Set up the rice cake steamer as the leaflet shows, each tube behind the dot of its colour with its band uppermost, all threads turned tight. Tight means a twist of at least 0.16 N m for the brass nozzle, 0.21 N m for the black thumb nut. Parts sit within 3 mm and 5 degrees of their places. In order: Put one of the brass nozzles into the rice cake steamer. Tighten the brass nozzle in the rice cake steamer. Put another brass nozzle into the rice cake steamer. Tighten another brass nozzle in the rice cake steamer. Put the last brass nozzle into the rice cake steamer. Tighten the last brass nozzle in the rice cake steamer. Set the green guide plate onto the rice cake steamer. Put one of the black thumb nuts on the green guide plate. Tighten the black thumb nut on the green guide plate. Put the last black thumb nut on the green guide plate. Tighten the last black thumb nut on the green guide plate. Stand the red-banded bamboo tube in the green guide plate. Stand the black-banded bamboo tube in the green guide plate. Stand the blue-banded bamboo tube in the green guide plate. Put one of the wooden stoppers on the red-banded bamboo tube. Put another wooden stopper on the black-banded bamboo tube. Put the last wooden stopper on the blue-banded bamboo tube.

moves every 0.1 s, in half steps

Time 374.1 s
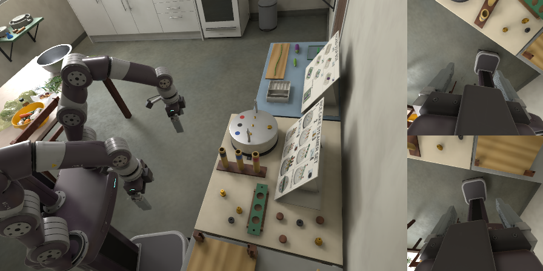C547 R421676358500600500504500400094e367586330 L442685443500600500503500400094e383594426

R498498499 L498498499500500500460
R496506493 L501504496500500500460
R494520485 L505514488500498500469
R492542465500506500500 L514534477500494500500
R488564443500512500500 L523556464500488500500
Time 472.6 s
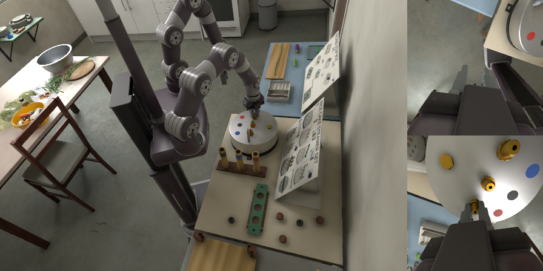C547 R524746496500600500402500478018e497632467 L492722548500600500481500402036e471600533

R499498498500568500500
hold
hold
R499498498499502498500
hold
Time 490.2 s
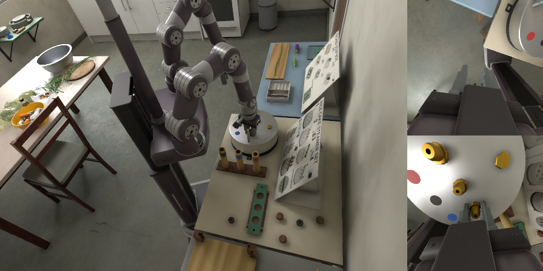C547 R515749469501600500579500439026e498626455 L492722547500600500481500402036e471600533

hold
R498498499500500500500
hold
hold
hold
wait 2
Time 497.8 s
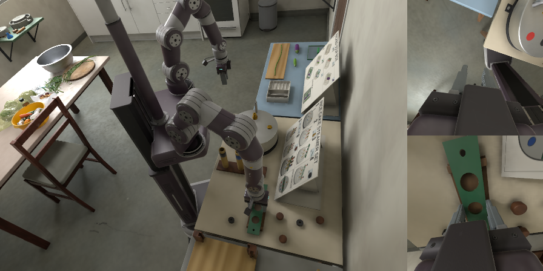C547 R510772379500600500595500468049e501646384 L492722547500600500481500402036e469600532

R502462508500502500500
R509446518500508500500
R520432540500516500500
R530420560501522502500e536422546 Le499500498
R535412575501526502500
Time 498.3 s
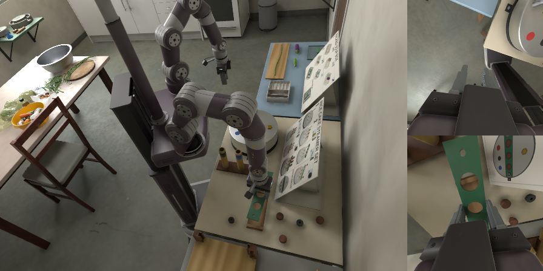C547 R516754389500600499590500456049e504631392 L492722547500600500481500402036e469601532

R533410584502526499500
R531410591502522499500
R526414597502516501500
R520420605
R514430613502498499500
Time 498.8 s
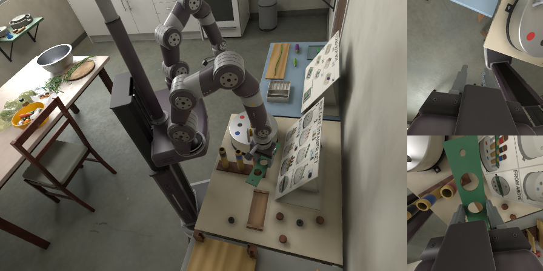C547 R523731415500600499582499443049e500610413 L492722547500600500481500402036e469601532

R506442619502492499500
R501450625502488501500
R498458628504484501500
R494466631504482501500
R490472630502482501500
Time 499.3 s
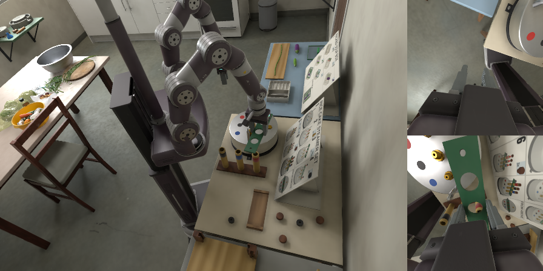C547 R523721445500600499588499453049e491603433 L492722547500600500481500402036e469601532

R488476631502482501500
R488482629504482501500
R487486620504482501500
R488494595502486499500
R491502567502490499500
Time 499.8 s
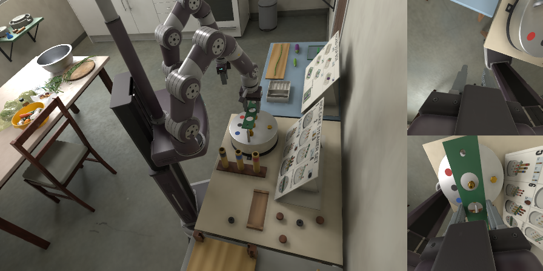C547 R520717479500600499595500467049e487605449 L492722548500600500481500402036e469601532

R495512539
R496522516
R497526503
R498522501
R498516499
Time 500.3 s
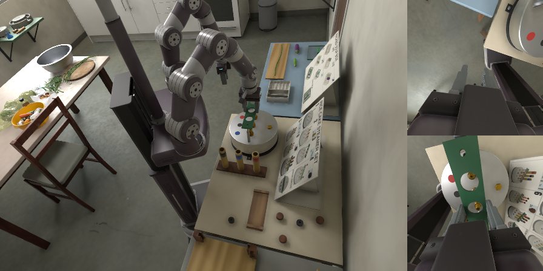C547 R519723483500600500595500469049e489610454 L492722547500600500481500402036e469601532

R498508499
R499502498
hold
hold
R497498497
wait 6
R499498496
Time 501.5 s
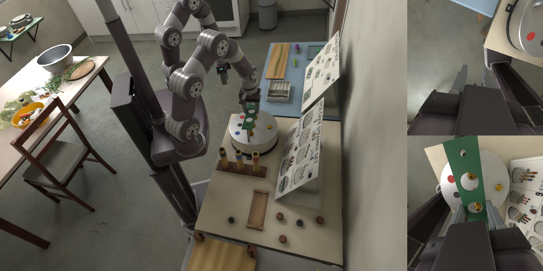C547 R519724483500600500595500469049e490611454 L492722547500600500481500402036e469601532

R498498494
hold
hold
R498496499
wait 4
R499500498
R498504499
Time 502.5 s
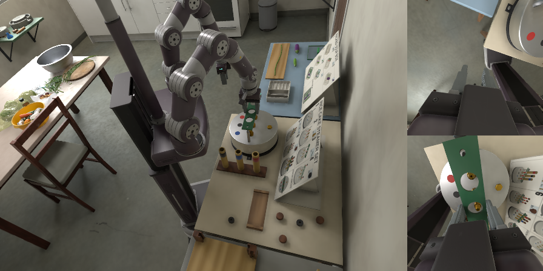C547 R519724483500600500595500469049e490611454 L492722547500600500481500402036e469601532

R498506499
R497508497
R497508497
R497508497
R499508498
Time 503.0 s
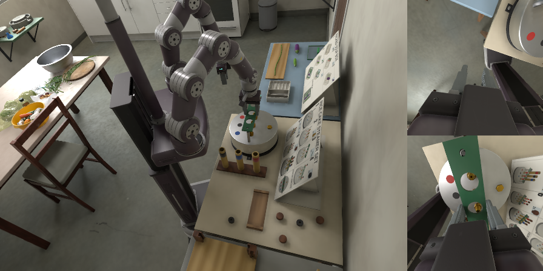C547 R519727482500600500595500469049e491613455 L492722547500600500481500402036e469601532

R499508498
R498508499
R498510499
R497510497
R499508496
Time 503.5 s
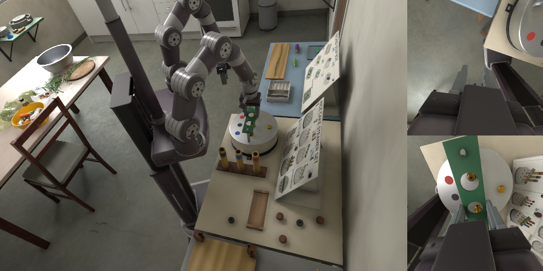C547 R519730483500600500595500469049e492615456 L492722547500600500481500402036e469601532

R499506498
R498506499
R498504499
hold
hold
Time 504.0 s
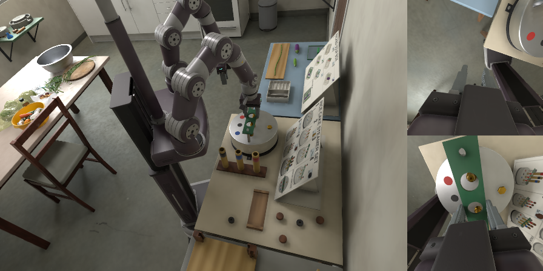C547 R519732483500600500595500469049e493616457 L492722547500600500481500402036e469601532

R497500497500500500515
hold
hold
R499498498
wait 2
R497494497
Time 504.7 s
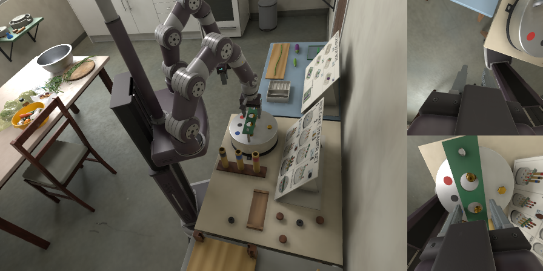C547 R519732483500600500595500469064e493616457 L492722547500600500481500402036e469601532

R497486497
R496478495
R494472487
R489470468
R481472443500502500500
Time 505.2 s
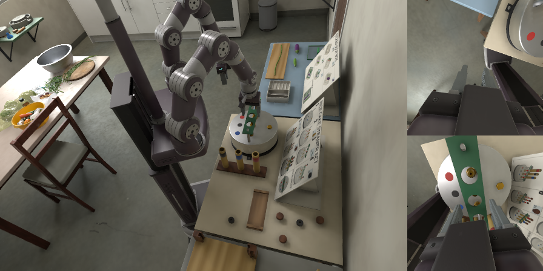C547 R518726479500600500595500469064e490611453 L492722548500600500481500402036e469601532

R471478417500504500482
R464484392500506500500
R460492378498508501500
R461504374498510501500
R463514373498512501500
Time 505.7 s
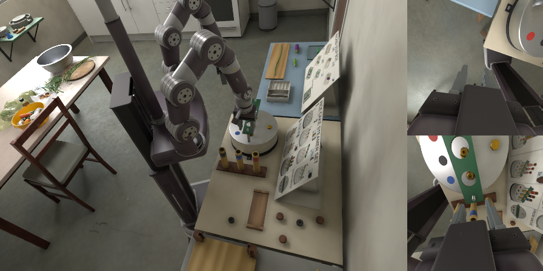C547 R509724451500600501593500463046e486603437 L492722547500600500481500402036e469601532

R465524375498514501500e506504434
R468532376498514501500e502508464 Le502498501
R470538375498514501500e522526427
R468542378501516502500e515534414 Le503500503
R469546380500516500500
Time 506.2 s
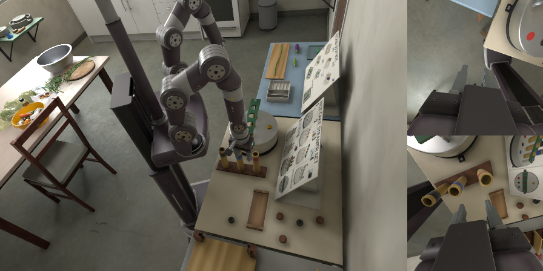C547 R501733418499600501587501450046e490608417 L492722547500600500481500402036e469600532

R464550383499516498500
R457552390501518502500
R459550389498518501500e475550393
R453550395498516499500e480552387
R446554401496516499500
